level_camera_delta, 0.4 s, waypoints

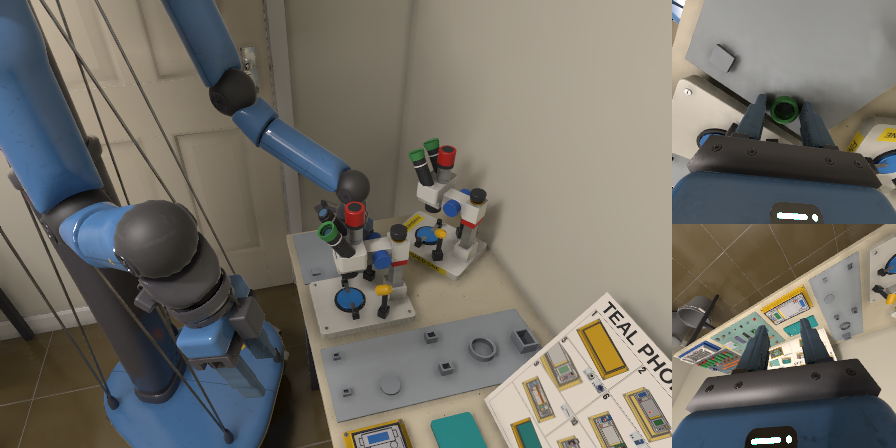R -106 502 311, 32 95 -5, 14 0 99, 44. L 28 781 770, 0 100 0, 73 0 69, 48. Base. Camera 801, -1 65 76, 100 1 0

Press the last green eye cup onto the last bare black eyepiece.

R500500500 L500500500500499500476 B500500500
